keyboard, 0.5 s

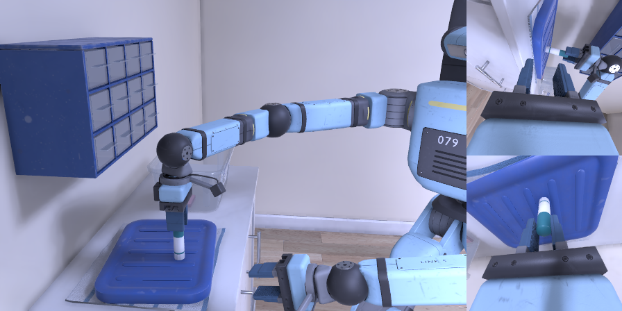R -127 437 849, 0 100 0, -11 0 -99, 23. L 53 491 700, -90 24 36, -20 -97 14, 37. Camera 557, 0 31 95, 100 0 0

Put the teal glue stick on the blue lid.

R> f2 w1 z15
